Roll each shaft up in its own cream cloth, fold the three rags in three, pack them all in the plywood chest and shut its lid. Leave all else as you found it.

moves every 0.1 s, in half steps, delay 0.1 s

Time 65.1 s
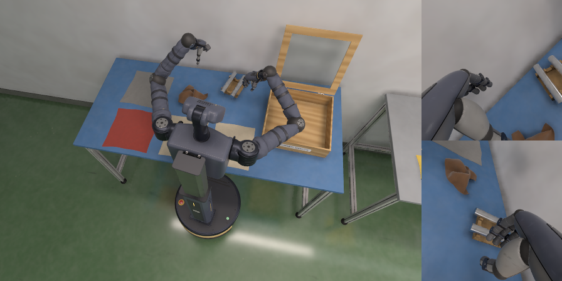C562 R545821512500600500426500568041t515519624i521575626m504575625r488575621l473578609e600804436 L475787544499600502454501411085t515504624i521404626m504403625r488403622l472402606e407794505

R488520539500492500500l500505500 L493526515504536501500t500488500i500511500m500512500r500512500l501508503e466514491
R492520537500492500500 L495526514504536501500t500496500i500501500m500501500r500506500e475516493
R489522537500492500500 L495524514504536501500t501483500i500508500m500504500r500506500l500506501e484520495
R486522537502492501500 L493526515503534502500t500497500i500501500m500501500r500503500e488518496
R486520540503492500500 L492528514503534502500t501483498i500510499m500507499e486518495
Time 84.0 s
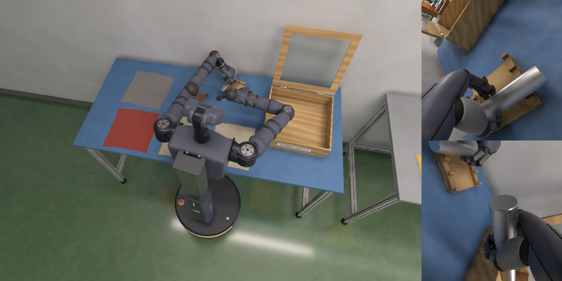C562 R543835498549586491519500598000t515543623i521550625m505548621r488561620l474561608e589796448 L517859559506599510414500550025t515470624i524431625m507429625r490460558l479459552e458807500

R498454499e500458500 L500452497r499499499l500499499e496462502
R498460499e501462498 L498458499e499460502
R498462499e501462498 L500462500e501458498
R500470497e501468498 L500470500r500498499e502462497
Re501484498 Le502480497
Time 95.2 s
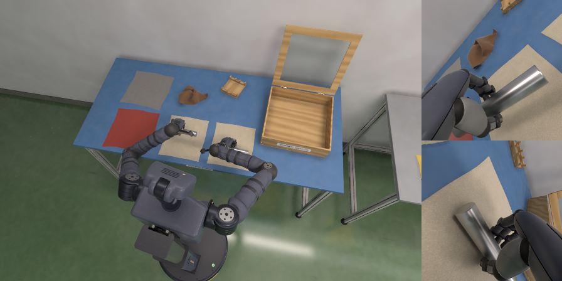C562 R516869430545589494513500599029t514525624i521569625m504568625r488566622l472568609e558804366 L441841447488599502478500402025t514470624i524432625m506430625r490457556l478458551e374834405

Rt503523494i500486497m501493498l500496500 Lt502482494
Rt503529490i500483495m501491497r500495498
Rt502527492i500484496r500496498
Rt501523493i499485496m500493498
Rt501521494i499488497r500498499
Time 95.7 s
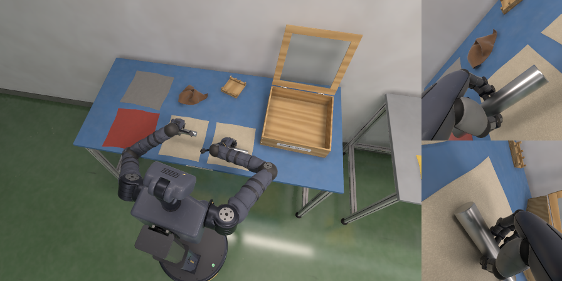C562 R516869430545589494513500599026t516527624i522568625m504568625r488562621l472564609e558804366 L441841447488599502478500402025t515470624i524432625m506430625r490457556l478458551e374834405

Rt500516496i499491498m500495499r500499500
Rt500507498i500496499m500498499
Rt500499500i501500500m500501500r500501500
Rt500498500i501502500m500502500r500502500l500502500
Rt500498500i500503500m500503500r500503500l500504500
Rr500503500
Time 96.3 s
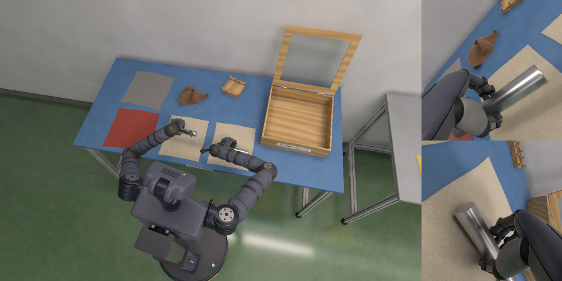C562 R516869430545589494513500599030t516524625i522570626m504569625r487564621l472565609e558804366 L441841447488599502478500402025t515470624i524432625m506430625r490457556l478458551e374834405

R500500500t500499500m500501500
Rt500498500i500499500r500506500l500506500
Rt499499500i500499500
hold
hold
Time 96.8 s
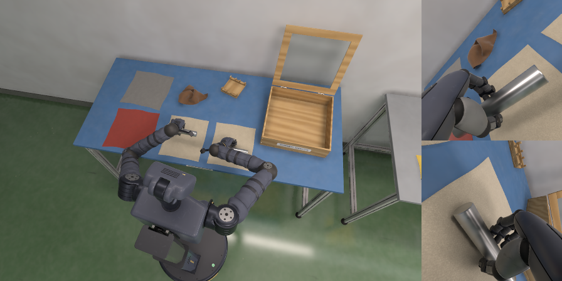C562 R516869430545589494513500599033t516523624i522571626m504571625r487570622l472572609e558804367 L441841447488599502478500402025t515470624i524432625m506430625r490457556l478458551e374834405

hold
R501498498t500494500i499506500m500506500r500507500l500507500
R501496498i499507500
hold
Ri500502500m500502500
hold
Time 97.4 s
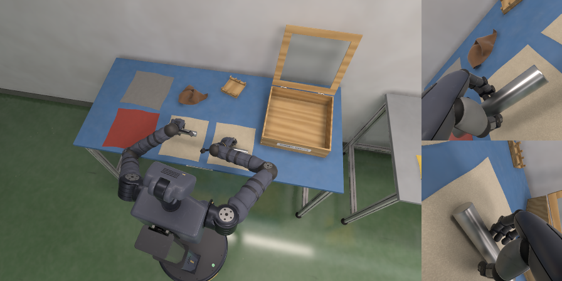C562 R516868430545589494513500599045t515517624i521577626m504577625r487578622l472580609e558804366 L441841447488599502478500402025t515470624i524432625m506430625r490457556l478458551e374834405

hold
R500476500 L500512497
R500456497 L501528496
R502448494 L501534496
R505450491500502503500 L501534496
R513460480502504514500 L501534496
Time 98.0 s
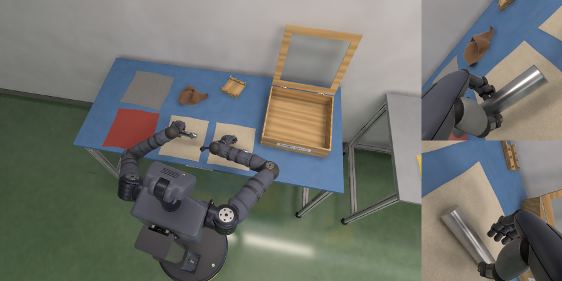C562 R517858429544590494514500599045t515517624i521577626m504577625r487578622l472580609e560799366 L442849446488599502478500402024t515470624i524432625m506430625r490457556l478458551e372837402

R520472468503504525500e548486451 L502534494
R525480458505504529500e554492438 L504532495
R526482457507506531500e555494429 L502532494
R526486457507506531500 L501532496t503482495
R525484458505506529500 L500534497
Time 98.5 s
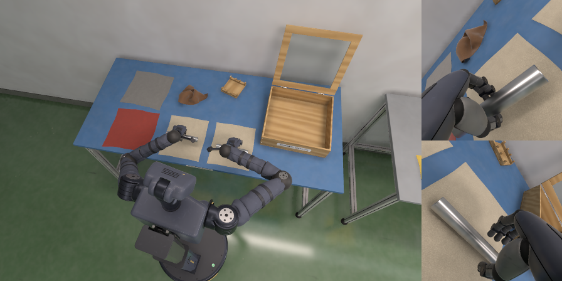C562 R522853419519598497518499598045t515517624i521577626m504577625r487578622l472580609e575797349 L442859445488599502478500402024t515470624i524432625m506430625r490457556l478458551e370840398

R524486456505506529500 L500534497
R523488457506506528500 L500530497
R515492474504504518500 L500516500
hold
hold
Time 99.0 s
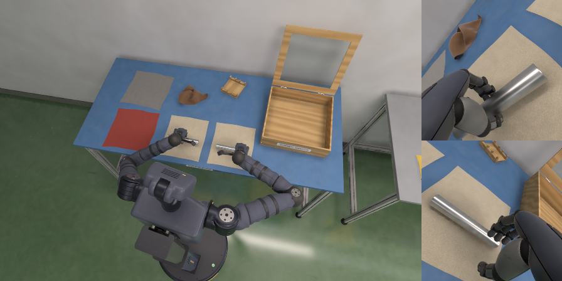C562 R526850411500600500522500597045t515517624i521577626m504577625r487578622l472580609e582797333 L442866445488599502478500402024t516470624i524432625m506430625r490457556l478458551e369842395

R499500502
hold
L501500496
L501504498t501482494
L500508500
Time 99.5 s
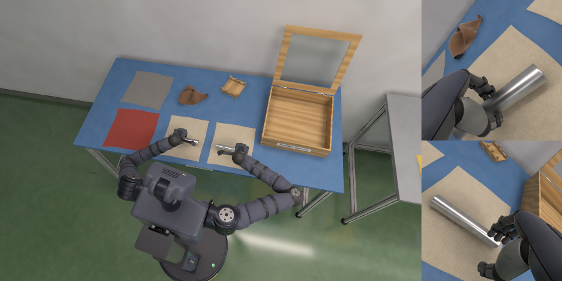C562 R526850411500600500522500597045t515517624i521577626m504577625r487578622l472580609e582797333 L442867445488599502478500402024t516470624i524432625m506430625r490457556l478458551e369843395

L500508500
hold
hold
hold
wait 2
L500500500
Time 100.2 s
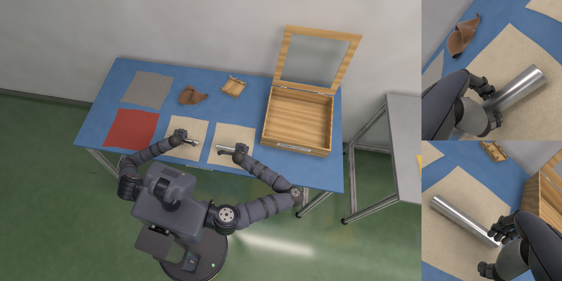C562 R526850411500600500522500597045t515517624i521577626m504577625r487578622l472580609e582797333 L442868445488599502478500402024t516470624i524432625m506430625r490457556l478458551e369843394

hold
hold
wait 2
L498500499t500491498i499506499m500504499
Lt501500500i500501500m500501500
Lt500501500i500498500m500499500
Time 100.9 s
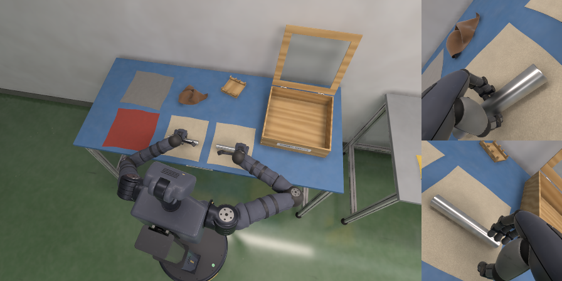C562 R526850411500600500522500597045t515517624i521577626m504577625r487578622l472580609e582797333 L442869445488599502478500402025t515471624i523431626m506430625r490457556l478458551e369843394

L501496498t500502500i500497500m500497500
Lt500502500i500496500m500496500
Lt500509500i500493500m500492500r500501502l500501501
Lt499510500i500493500m500494500r500503503l500500503
Lt499507500i500497500m500498500r500501505l500501504
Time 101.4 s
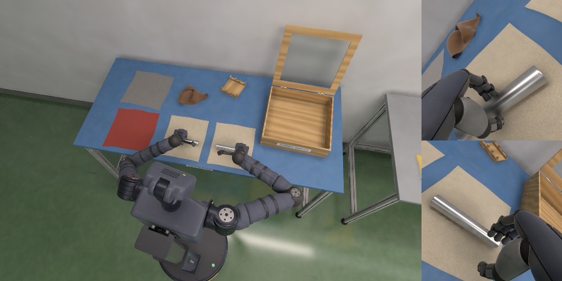C562 R526850411500600500522500597045t515517624i521577626m504577625r487578622l472580609e582797333 L442868445488599503478500402039t516478625i524424626m506423625r490458557l478459552e369843394

Li500501500m500502500r500501503
Lr500500502l501502505
Lr500499504l501502503
Lr500499504l501501503
hold
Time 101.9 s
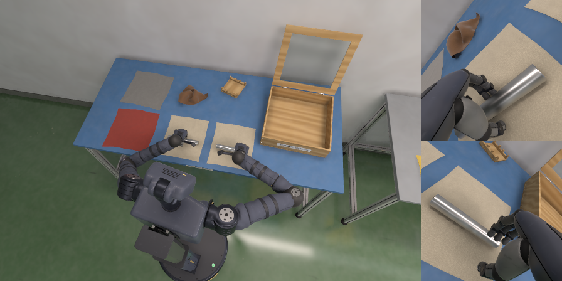C562 R526850411500600500522500597045t515517624i521577626m504577625r487578622l472580609e582797333 L442868445488599503478500402044t515483625i524424626m506424625r490459563l479461558e369843394

Lr500500502l500500501
Lr500501501l500500501
hold
Lr500501501
L500488500
L500468500
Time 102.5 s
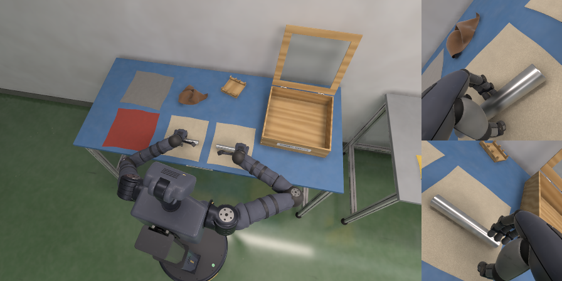C562 R526850411500600500522500597045t515517624i521577626m504577625r487578622l472580609e582797333 L442868445488599502478500402044t515483625i524424626m506424625r490459566l478461560e369843394

L502456497
L506454495
L516460489500498497500e518490519
L526468482499500494500
L532478475498500493500
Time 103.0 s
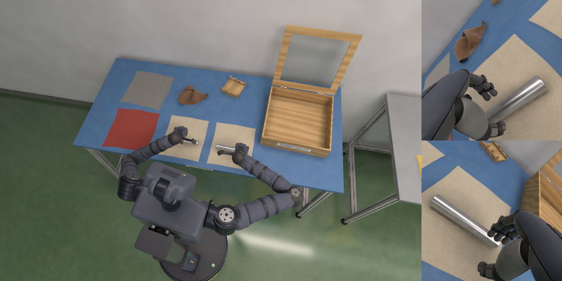C562 R526850411500600500522500597045t515517624i521577626m504577625r487578622l472580609e582797333 L445857443491600503478500402044t515483625i524424626m506424625r490460566l478461560e373841398

L534484473498500493500
L536486473498500493500
L536486473498500493500
L536486473498500493500
L536486473498502493500
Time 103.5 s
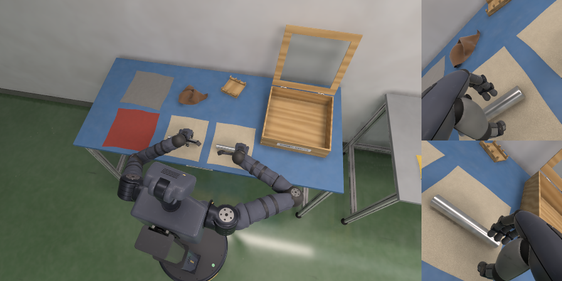C562 R526850411500600500522500597045t515517624i521577626m504577625r487578622l472580609e582797333 L456853435497600501479500402044t515483625i524424626m506424625r490460566l478461560e382843399

L527490478499502494500
L513496490500500497500
hold
hold
hold
Rt500499500i500502500
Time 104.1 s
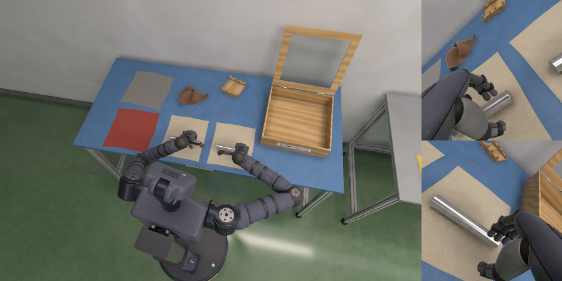C562 R526850411500600500522500597045t515517624i521577626m504577625r487578622l472580609e582797333 L460851433500600500478500402044t515483625i524424626m506424625r490460566l478461560e385844399

Rt500493501i501509501m500505501r500494498l501499500
Rt500483501i502515501m501514501r501478488l503484497
Rt500476499i502523499m502523500r502466468l506464482
Rt500478498i502520498m502524499r502471454l506461460
Rr502484461l504477455
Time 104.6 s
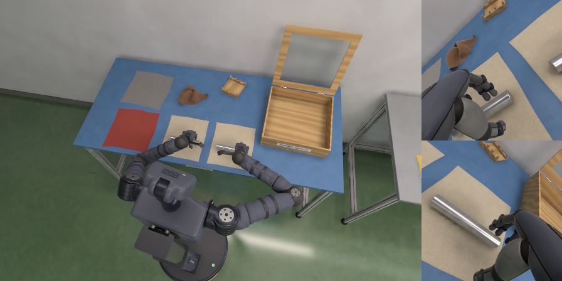C562 R526850411500600500522500597091t515494624i523601625m506599626r489544590l478544591e582797333 L460851433500600500478500402044t515483625i524424626m506424625r490460566l478461560e385844399

Rr501496480l501495470
hold
Rr500500498l500501497
Rr500501496
Rr500500498
Rr500500498
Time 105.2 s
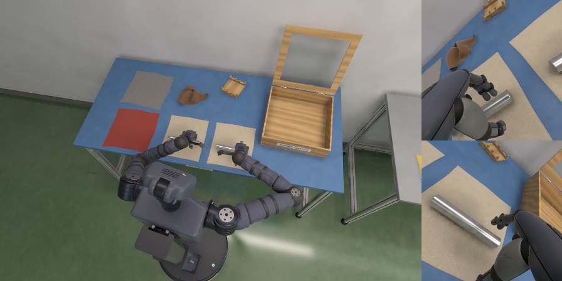C562 R526850411500600500522500597096t515488623i524606624m506606625r490540568l478539560e582797333 L460852433500600500478500402044t515483625i524424626m506424625r490460566l478461560e385844399

Rr500500499
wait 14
R505506494500500503500t500510501i500492501m500494500 L517502488500500497500t500494500i500506500m500505500
R511514489502500504500t500516501i500485501m500488500 L534506476499500494500
R515518487501500506500t500515501i500486501m500488500 L541508471499500494500m500505500
R515516487501500506500t500512500i500489500m500488500 L541506471498500496500t500494499i500504499m500503499
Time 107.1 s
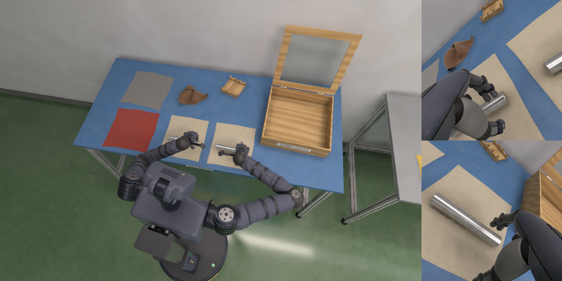C562 R528852410498600501522500597081t515500624i524594626m506598625r490540567l478539560e583798329 L464852429502600500478500402034t515478625i524429626m506428625r490460566l478461560e390846398

R515516487501500506500t500514500i500489500m500488500 L542506472498500496500t500499500i500501500m500501500
R513516487502498507500t500514500i500490500m500488500 L541508474499500494500
R514518488502500507500t500513500i500489500m500488500 L539508472499500494500t500502500i500499500e528506494
R513518487501500506500t500510500i500488500m500488500 L541508471499500494500
R511518489502500504500t500502500i500495500m500489500 L539508472499500494500
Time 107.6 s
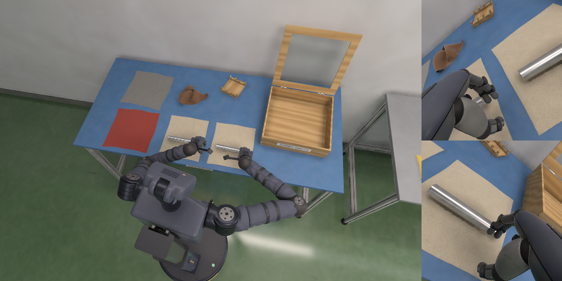C562 R531857406492600502522500598045t515519624i524578626m506580625r490540567l478539560e585799322 L476854422507600499478500402031t515476624i524430625m506429625r490460566l478461560e399848396

R513520490502500504500t500502500i500495500m500495500 L539510472498500496500e526498500
R509522492501500506500i500497500 L539512472498500496500e519490508
R508522493t501511498i499492499m500496499r500500498l501500498 L537516475499500494500e517498501
R506524495t500502499i500498499m500498499r500500499l501500500 L529528482e511510489
R502524497t500499500i500501500m500499500 L521540489e504514485
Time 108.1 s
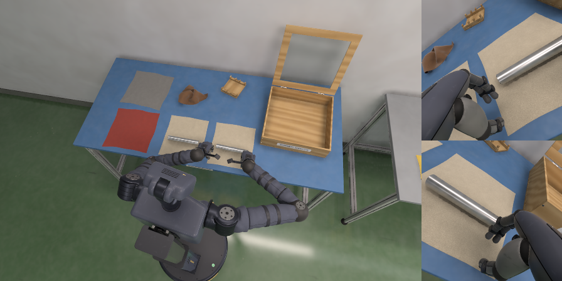C562 R534863404489599502522500598028t515526624i523568625m506570625r490540566l479539559e585800317 L487858415511599498478500402032t515477624i524430625m506429625r490460566l478461560e405848396

R498524499502500501500t499496501l500500501 L516546492498500499500e497514485
R500522500 L511544496
R500514500 L504528498
hold
hold
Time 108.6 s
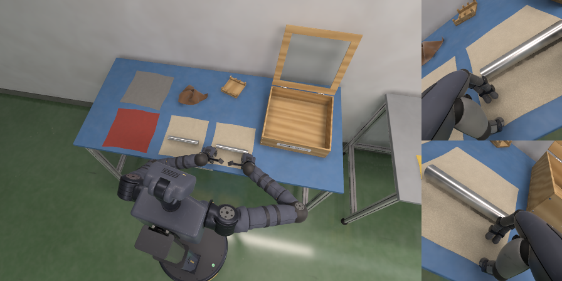C562 R534868404488599503522500598032t515523624i523570626m506571625r490540566l479539560e585802317 L490868413512599497478500402032t515477624i524430625m506429625r490460566l478461560e404851393

R500498500
L500500500
R500502500 L500502500
R500506500 L500504500
R498508499 L500506500
R497506500 L501506498
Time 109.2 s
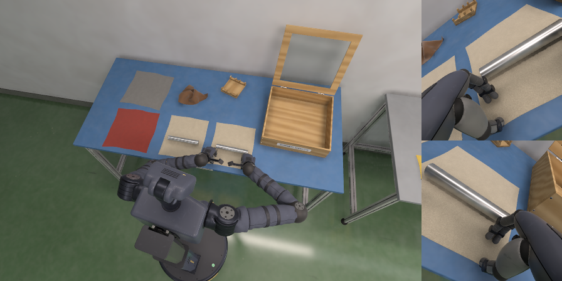C562 R534869404488599503522500598032t515523624i523570626m506571625r490540566l479539560e585802317 L490869414512599497478500402032t515477624i524430625m506429625r490460566l478461560e404851392

R499506502 L501506498
R500506500 L500506500
R500506500 L500506500
R498508499 L500506500
Rm501501501
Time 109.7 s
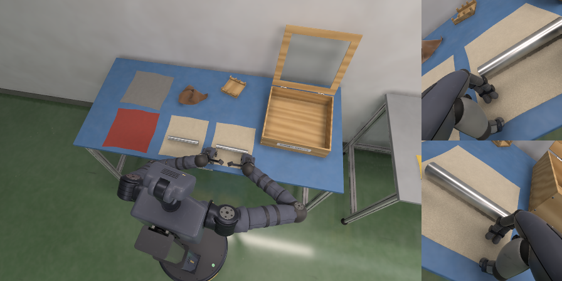C562 R534870404488599504522499598032t514523624i523570626m506570625r490540566l479539560e585803318 L490870413512599498478500402032t515477624i524430625m506430625r490460566l478461560e403851392

L500506500
Rt501500500
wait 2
Rt500505500i500495500m500496501 Lt500495500i500505500m500504500
hold
Ri500494500 Lt500495500i500505500
Rt500504500i500494500m500495500 Lt500496500i500505500m500504501
Rt500504500i500494500 Lt500496500i500505500
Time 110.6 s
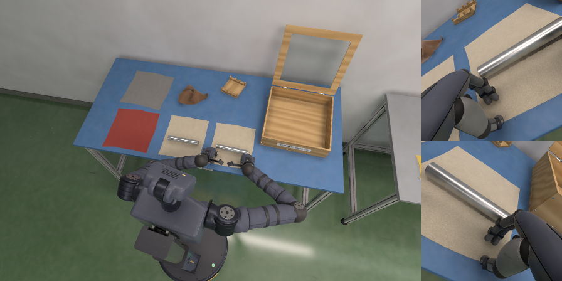C562 R534870404488599504522499598022t515528624i523565626m507566625r490540566l479539560e585803318 L490870413512599498478500402024t515472624i524435625m506433625r490460566l478461560e403851392

Rt500504500i500494500m500495500 Lt500496500i500505500m500504500
Rt500504500i500494500m500496501 Lt500496500i500505500m500505500
Rt500504500i500494500m500496501 Lt500496500i500505500m500505500
Rt500504500i500493499m500496500 Lt500496500i500505500
Rt500505500i500493499m499495500 L501508498t500496500i500505500m500504500
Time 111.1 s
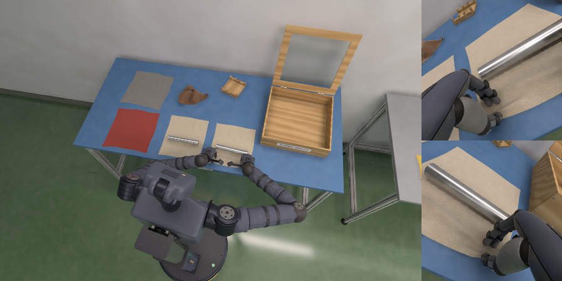C562 R534870404488599504522499598010t515533624i524556626m507559625r490540566l479539560e585803318 L490870414512599498478500402011t515467624i524443626m506438625r490460566l478461560e403851392

Rt500505500i500494499m499496500 Lt499496500i500506500m500504500
Rt500505500i500495500m500496501 L498506499t499496500i500506500m500504501
Rt500505499i500496499m500496500 Lt500495500i500506499m500504501
Rt499506500m500496501 L500508500t500495500i500505498m500505500
Rm500496501 Lt500494500m500505500
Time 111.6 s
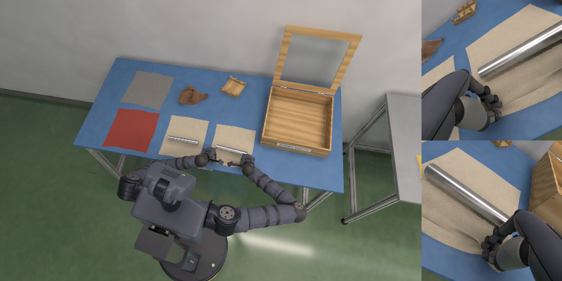C562 R534870404488599504522499598000t515538625i524547625m506553625r490540566l479539560e585803318 L490870414512599498478500402001t515462625i524451625m507443625r490460566l478461560e404851392

Rt500507499m500496500 Lt500493499m500505500
Rt501508499m500501500 Lt500492499m500505500
Rt501507498i500499500m500498499 L500508500t500495499m500506500
Rt501511496i499497499m500496498r500500498l500500498 Lt500495498i499499500m499502499
R503508500t502514495i498495498m499494497r500500497 L500508497t500490497i498502500m499504498r500500499l500500499
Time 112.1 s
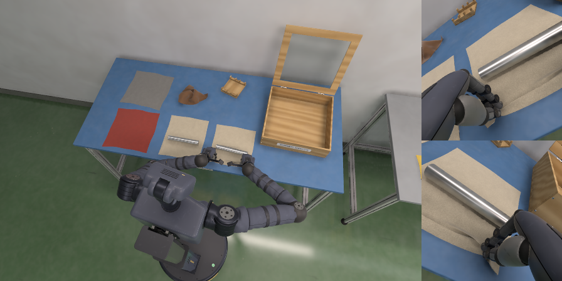C562 R534870404488599504522499598000t514540626i524547625m507552625r490540566l479539560e585803318 L490870414512599498478501402000t515460626i525452625m507447626r490460566l478461560e404851392

Rl501500497 Lt501485495i498504499m499506497r500500497l501500497
Rm499495498r500500497
Rt502511496r500500497l501501497 Lr500500497
Lr500500497l501499497
R501508498r500500497l500500498
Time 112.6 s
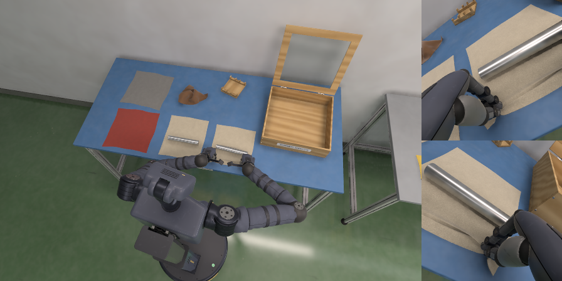C562 R534870404488599503522499598000t514543624i524548625m506549624r490540561l479540555e585803318 L490870413512599498478500402000t515458625i524452625m506446626r490460563l479461557e404851392

Rl500500498 Lr500500497
Rr500501497l500500498 Lr500500497l500500498
Rl500501498 Ll500500498
Rl500501498 Lr500499497l500500498
R503504500t502516494i497492497m500495498r499501499 L499502502t502482493i497507497m499509495l500499499
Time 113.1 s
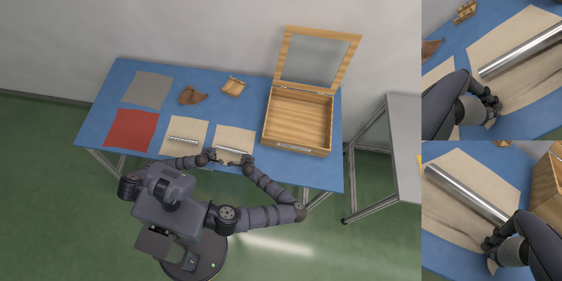C562 R534870404488599503522499598000t514543624i524548625m506549624r490541558l479541552e585803318 L490870413512599498478500402000t515458625i524452625m506446626r490460558l479460553e404851392

R504496501t503521491i496489495m499493496r499501499l500501499 L500494503t502476490i497509496m499512494l500499499
R503488502m499492496 L502486507r499499499
R502482504498500499500r500502499 L502482507t502481492i498506497m499511494l500499499
R502482504t503520491 L501480506t501488495i498503498m499508496r499499499
R502482504i495492496 L501480506t500491497i499503499m499507497r500499499
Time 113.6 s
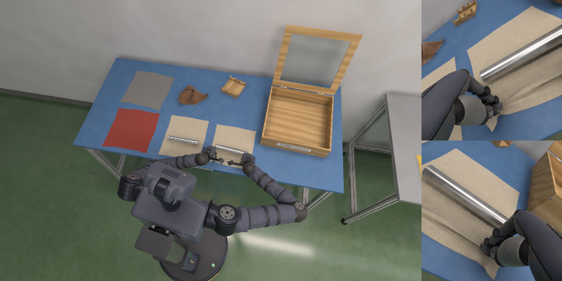C562 R535867405489599502522500598000t515546624i525545624m504548624r490542556l478542551e585801318 L491867415512599497478500402000t515455624i524452625m507446626r490458556l478459551e405850393

R502482504 L501480508
R502484507 L503482510
R503484510t501505499i498501500m501499500r500500501 L503482510t502489496i498506498m499506497r500499500
R503484510r500499502l501499502 L503482510t502486495i497507497m499507496
R503484510t502511495i497497498m501496497r500499503l501499503 L503484510t501498499i499501500m500502499
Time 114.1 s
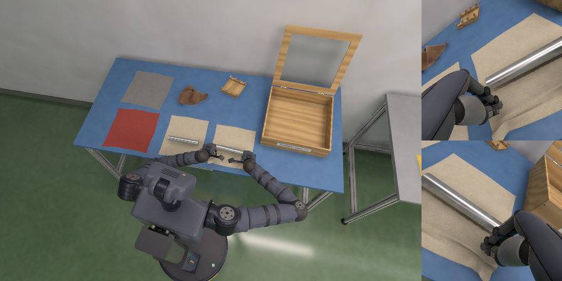C562 R535863406489599502522500598000t515546624i525547625m505549624r490543556l478542551e585800319 L491862417512599497478500402000t514455624i524451625m506448626r490457556l478458551e407849395

R503486510t501509496i498496498m501496498 L504484511t501497498m500503498r500501503l501501503
R504486511t501510496i498494498 L505484514t502492496i499503498m500505497r500502504
R503488512t502516493i497491497m499492496r500500499l500500499 L505486514t502487494i498506497m499507496r500501503
R503488515t501514494i497492497m499493496 L505488514t503480492i497508496m499510495r499500500l500501500e502486514
R503488515t501510495i498494497m499495497 L503488515t503480492i497509497r500499498l500499498e500482520
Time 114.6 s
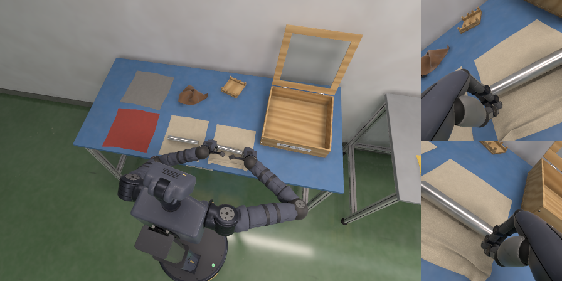C562 R536859410489599502522500598000t515546623i524549625m506549625r490542559l479541553e585799321 L492857420512599497478500402000t514455623i524451625m506448625r490458560l479459554e409846398

R503490510t502511495i498494497 L503490512i497509496m500510495r500499497e499484517
Rt502514494i497493497m500493497 Lt503484493i497508496m500509495
Rt502518492i496491496m500492496r500501499l500501499 L500498500t502490496i498505498m500507497r500500499
Rr500501498 Lt502488495i498506498m499508496r500500501
Rt502515493i498491496m499493496 Lt502487494i498507497
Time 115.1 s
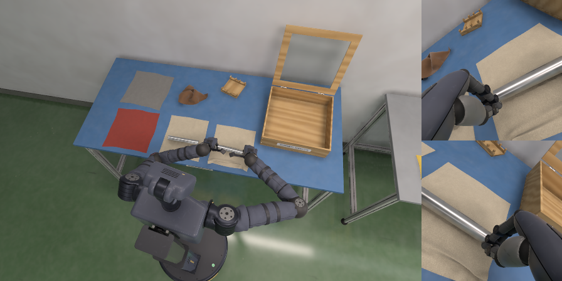C562 R537857411489599502522500598000t515547623i523550625m506549624r490542558l478541552e585798322 L493856422512599497478500402000t514453623i524450625m507447626r490458557l478458552e409843400

Lt502490496i498506497m499507496l500501501
Rt502516493i498490496m500492496
R500502500t502517493m500492496 Lt502486494i497507497m499509495
Rl500500499 Lt503483493i497508497m499510495
Rt501512495i497493497m499494497 Lt503483492i497509496r500500499l500499499
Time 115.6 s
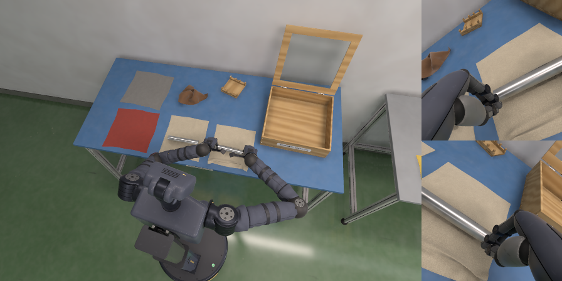C562 R537857411489599502522500598000t516548623i525550625m506549624r490543556l478542552e585799322 L493856422512599497478500402000t514453623i524450625m506448625r490458558l478459553e409843400

R499500502t501510496m500495497r500500501l501500500 Lt503485493i498508496
Rl501500501 Lt503486494m499509495
Lt503484493i497508497m499510495
Lt503483492i497509496m499511494r500499499
Rt501511495
Lt503484493i497509496m500510495
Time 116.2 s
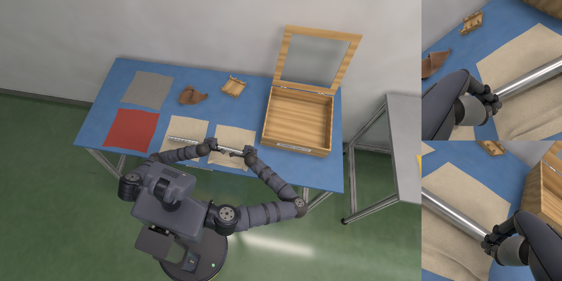C562 R536858412489599502522500598000t516548623i525550625m506549624r490543557l478542552e585799322 L493856422512599497478500402000t514452623i524452625m505448625r490457556l478458552e409843400

Lt503483492m500511494l501500499
Rt501512495m500494497
Ri496492497
Li498509496
Rt501510495i497492497m499495497 Lm502510495
Rt501509496i498492497
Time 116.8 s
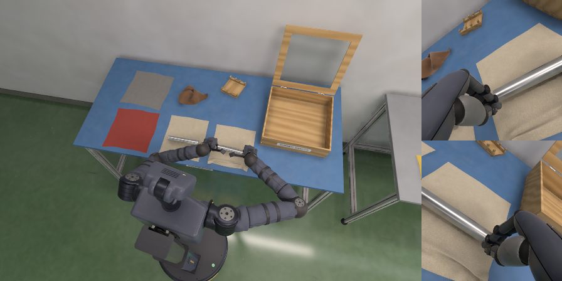C562 R536857412489599502522500598000t516547623i524552626m506549624r490543557l478542552e585799322 L493856422512599497478500402000t513452622i523451625m504449625r490457556l479458551e409843400

Rt501510496r500499501l500499501
Rt501514494i497490496m500494497r500499500 Lt503486494i498508497m499509495
Rl501500500 Lt502487494i498507497m499509495l500500501
Rt501512495i497491496r500500499l500501499 Lt502488495
Rt501510496i497492497m499495498 Lt502487495r499501500
Rm499495497l500500501 Li497507497
Rl501499501 Lt502488495r500500501
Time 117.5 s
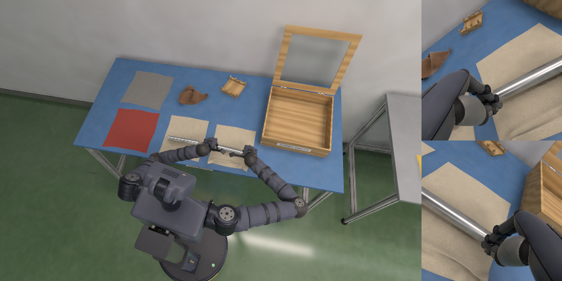C562 R536858412489599502522500598000t516548623i525551626m506549624r490542557l478541552e585799322 L493856422512599497478500402000t515451623i525451625m507448626r490458557l478458552e409843400

Rt501510496i497492497r500500501 Lt501490496i497506498m499507496r500500501
Lt501491496l501501501
hold
Lt502492496i498506497
Lt502490496i498506497r500500501
Lt502488495i498507497m499509496
Lt503484493i497509496m499510495r500500499
